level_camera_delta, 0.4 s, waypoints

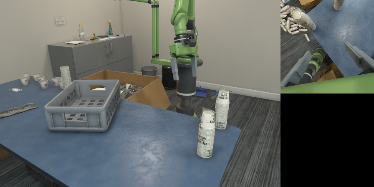R 188 280 879, 11 96 -27, -83 -6 -56, 104. Camera 491, -1 38 93, 100 3 0

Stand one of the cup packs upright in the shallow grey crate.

R583520467469471464500
